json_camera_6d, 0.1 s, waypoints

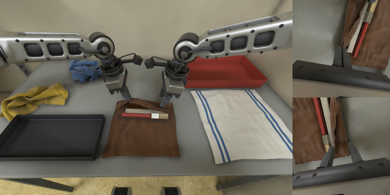R 62 6 476, -21 64 74, 0 -75 66, 40. L -73 -3 490, 25 68 69, 0 71 -70, 2. Base. Head 0 49. Camera 417, 0 -66 -75
{"right": {"position": [0.062, 0.006, 0.476], "rotation": [-0.978, -0.134, -0.159, -0.003, -0.753, 0.658], "gripper": 0.040}, "left": {"position": [-0.073, -0.003, 0.490], "rotation": [0.969, -0.174, -0.174, 0.003, 0.714, -0.700], "gripper": 0.002}, "base": [0.000, 0.000, 0.000], "head": [-0.001, 0.850]}

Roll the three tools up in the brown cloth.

{"right": {"position": [0.062, 0.007, 0.476], "rotation": [-0.977, -0.138, -0.164, -0.004, -0.754, 0.657], "gripper": 0.040}, "left": {"position": [-0.073, -0.013, 0.500], "rotation": [0.970, -0.180, -0.163, 0.003, 0.679, -0.734], "gripper": 0.003}, "base": [0.000, 0.000, 0.000], "head": [-0.001, 0.853]}
